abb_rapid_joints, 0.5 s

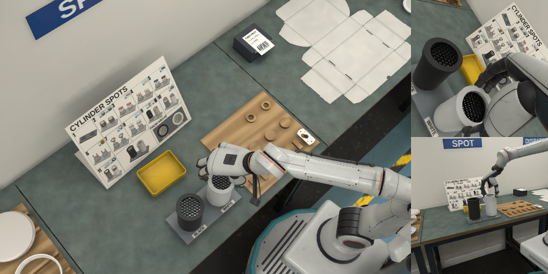R joints -26 -19 117 -23 53 -8, 487 193 171, 3 -9 -100, 93 37 -1, 83, tips 21 13 177, 34 118 178, 9 117 178, -14 60 80, -31 60 72. Torso joints 323. Base. Camera 214 678 1566, 26 -36 -89, -76 -65 4
MoveAbsJ [-25.5,-18.5,116.6,-23.0,53.4,-8.3], vmax, fine, tool0;
g_MoveTo 83.2;
Set_thumb [21.5,12.8,176.8];
Set_index [33.8,117.5,178.1];
Set_middle [8.8,117.1,177.9];
Set_ring [-14.4,60.1,79.8];
Set_little [-31.3,59.6,72.0];
Set_torso [323.4];
Set_base [0.0,0.0,0.0];

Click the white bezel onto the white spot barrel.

MoveAbsJ [-21.9,-18.7,117.4,-14.5,51.9,-13.2], vmax, fine, tool0;
g_MoveTo 68.6;
Set_thumb [23.5,41.8,173.8];
Set_index [32.5,102.3,177.1];
Set_middle [9.0,103.0,175.8];
Set_ring [-14.7,60.4,79.6];
Set_little [-30.7,59.5,71.8];
Set_base [-0.1,0.0,0.0];
